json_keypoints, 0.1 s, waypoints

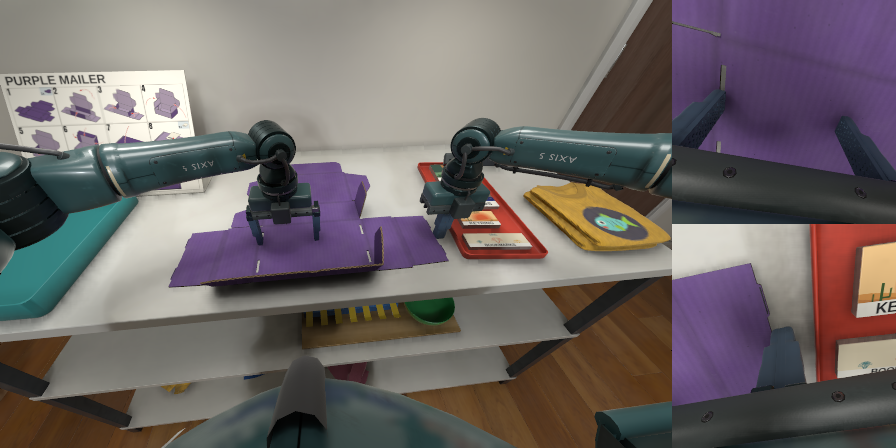R 481 -278 812, 1 0 -100, 1 -100 0, 0. L 499 54 815, 3 0 -100, 2 -100 0, 109. Base. Head -6 42. Camera 110 -9 1192, 74 -8 -67, -10 -99 0
{"right": {"points": [479.6, -278.2, 932.1, 480.6, -268.0, 812.1, 480.8, -288.0, 812.1]}, "left": {"points": [496.1, 53.4, 934.9, 500.5, -10.9, 814.8, 498.5, 118.5, 815.1]}, "base": [0.0, 0.0, 0.000], "head": [-0.104, 0.734]}

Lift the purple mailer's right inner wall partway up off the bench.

{"right": {"points": [480.7, -269.8, 931.7, 481.4, -259.3, 811.7, 481.6, -279.3, 811.6]}, "left": {"points": [494.4, 52.8, 916.3, 495.2, -8.7, 794.6, 494.8, 121.2, 798.2]}, "base": [0.1, 0.0, 0.001], "head": [-0.099, 0.733]}
